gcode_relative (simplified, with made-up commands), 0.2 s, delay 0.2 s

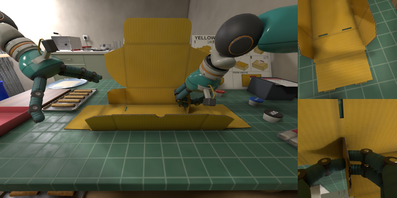R 550 -133 28, 49 14 -86, -4 99 14, 0, tips 0 -10 126, 12 5 131, -12 5 129. L 489 198 83, -5 -67 -74, -96 25 -16, 126, tips 0 102 125, 12 -101 129, -12 -102 129. Base. Head 0 26. Camera 193 0 218, 90 0 -43, 0 -100 0

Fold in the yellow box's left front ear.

T2 G91 G1 X2.5 Y-14.3 Z-22.4 A-1.4 B2.0 C2.1 S126.1
